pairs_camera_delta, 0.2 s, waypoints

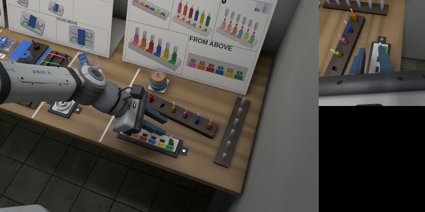R 4 52 747, 73 43 52, -14 85 -51, 24. Base. Camera 741, -3 -54 -84

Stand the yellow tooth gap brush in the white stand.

position x=+2 y=-11 z=-2 rotation rx=+0.1 ry=-5.9 rz=-8.2 | base forward=+0 left=+0 turn_left=+0.0
